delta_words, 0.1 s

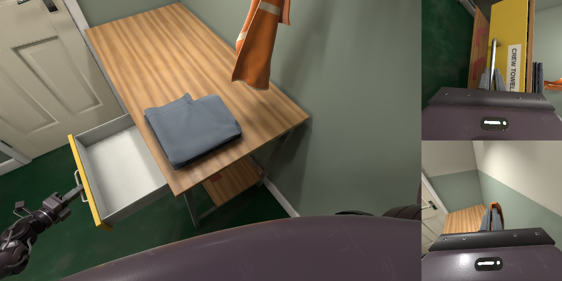R 156 72 607, -19 22 96, 98 0 19, 3. L -487 750 262, 35 41 84, 40 -88 26, 10. Base. Head -14 57. Camera 1475, 0 84 54, 100 0 0

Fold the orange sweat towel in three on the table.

R right 0 tipaway 0 close 1 L left 9 up 1 near 3 tipleft 1 close 9 B500500500 E500500
